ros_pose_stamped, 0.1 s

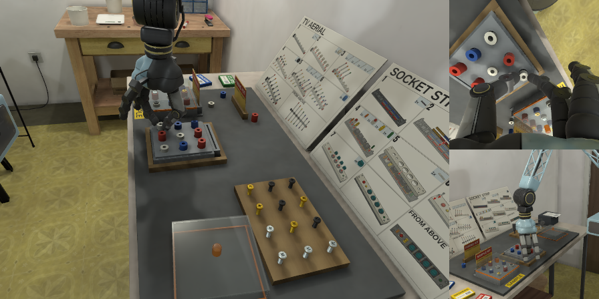R 410 411 76, -5 3 -100, -82 57 6, 14, tips 0 -20 176, 30 95 176, 0 17 178, -30 97 176. Camera 434 -233 483, 19 77 -61, 98 -18 7
pose: {position: {x: 0.4105, y: 0.4112, z: 0.0758}, orientation: {x: 0.462, y: -0.887, z: -0.025, w: 0.013}}
gripper: {position: 0.0137}
thumb: {thumb_x: 0.0000, thumb_y: -0.0205, thumb_z: 0.1756}
index: {index_x: 0.0303, index_y: 0.0948, index_z: 0.1765}
middle: {middle_x: 0.0000, middle_y: 0.0166, middle_z: 0.1784}
ring: {ring_x: -0.0303, ring_y: 0.0965, ring_z: 0.1759}

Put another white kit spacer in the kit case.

pose: {position: {x: 0.4105, y: 0.4114, z: 0.0736}, orientation: {x: 0.462, y: -0.887, z: -0.025, w: 0.013}}
gripper: {position: 0.0005}
thumb: {thumb_x: 0.0000, thumb_y: -0.0165, thumb_z: 0.1746}
index: {index_x: 0.0303, index_y: 0.0944, index_z: 0.1766}
middle: {middle_x: 0.0000, middle_y: 0.0105, middle_z: 0.1764}
ring: {ring_x: -0.0303, ring_y: 0.0964, ring_z: 0.1760}
